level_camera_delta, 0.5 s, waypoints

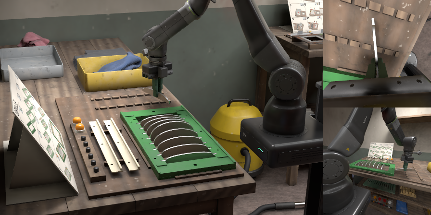R -14 703 1953, 0 100 0, 80 0 59, 5. Base. Camera 1625, 0 36 93, 100 0 0

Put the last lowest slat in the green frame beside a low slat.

R505495434500434500495 B500500500
